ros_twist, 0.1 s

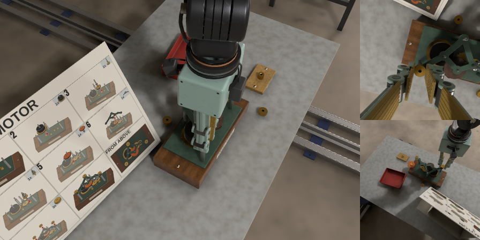R 898 393 147, 0 0 -100, -99 -14 0, 24. Camera 1309 573 834, -50 -30 -81, -51 86 0

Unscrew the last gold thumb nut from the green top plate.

twist: {linear: {x: 0.000, y: 0.001, z: 0.013}, angular: {x: 0.00, y: 0.00, z: 1.53}}
gripper: {position: 0.018}
